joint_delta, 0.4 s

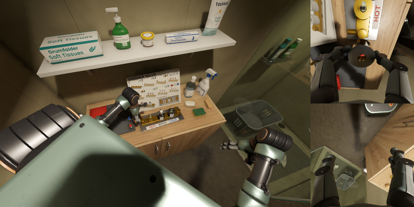R joints 11 4 103 5 -114 -89, 461 -257 1013, 0 0 -100, 0 100 0, 126, tips 0 -75 146, 12 74 147, -12 74 147. L joints -9 29 112 29 -100 60, 370 350 972, 0 0 -100, -65 -76 0, 50, tips 0 34 145, 12 -33 146, -12 -33 146. Torso joints 909. Base. Head 32 54. Camera 115 39 1661, 50 31 -81, 53 -85 0

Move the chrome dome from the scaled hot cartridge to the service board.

R501500498499501500500 L323693510636707562485t500478494i500517496m500518496 B500500500
